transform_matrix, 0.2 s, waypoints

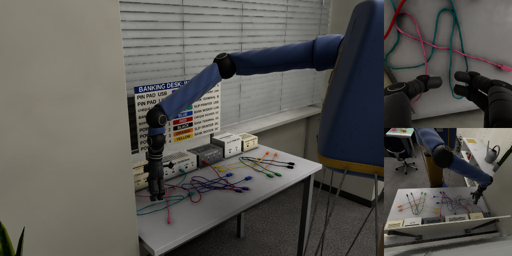R 819 99 43, 6 7 -100, -74 67 0, 23, tips 0 -23 158, 15 22 160, -15 23 160. Camera 118 1081 721, 44 -85 -29, -89 -45 -2
matrix: -0.664 -0.744 0.065 0.819 -0.741 0.668 0.070 0.099 -0.095 -0.002 -0.995 0.043; gripper: 0.023; thumb: 0.000 -0.023 0.158; index: 0.015 0.022 0.160; middle: -0.015 0.023 0.160

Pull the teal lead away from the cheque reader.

matrix: -0.685 -0.727 0.045 0.812 -0.725 0.687 0.049 0.095 -0.066 0.001 -0.998 0.025; gripper: 0.020; thumb: 0.000 -0.021 0.158; index: 0.015 0.020 0.160; middle: -0.015 0.020 0.159
